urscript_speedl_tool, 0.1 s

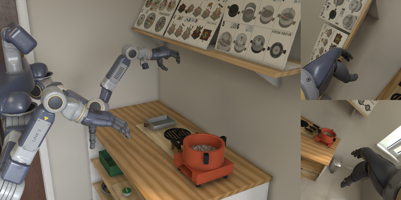R -143 502 955, 21 97 13, 92 -24 32, 96, tips 15 -12 123, 21 106 124, 4 106 125, -13 107 122, -28 104 102. L 101 415 1576, 50 71 49, -81 58 -1, 54, tips 15 -12 124, 24 -81 125, 6 -81 125, -10 -40 66, -22 -39 60. Base. Camera 929, 0 36 93, 100 1 0

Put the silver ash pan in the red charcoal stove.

speedl(in_tool([0.000, 0.000, 0.000, 0.00, 0.00, 0.00]), a=5) # right
rq_move(0) # right
set_thumb([0.000, 0.000, 0.000]) # right
set_index([0.000, 0.000, 0.000]) # right
set_middle([0.000, 0.000, 0.000]) # right
set_ring([0.000, 0.000, 0.000]) # right
set_little([0.000, 0.000, 0.000]) # right
speedl(in_tool([0.014, -0.050, 0.120, 0.81, -0.36, 0.40]), a=5) # left
rq_move(112) # left
set_thumb([0.000, 0.000, 0.000]) # left
set_index([0.000, 0.000, 0.000]) # left
set_middle([0.000, 0.000, 0.000]) # left
set_ring([0.000, 0.000, 0.000]) # left
set_little([0.000, 0.000, 0.000]) # left
set_base([0.000, 0.000, 0.00])
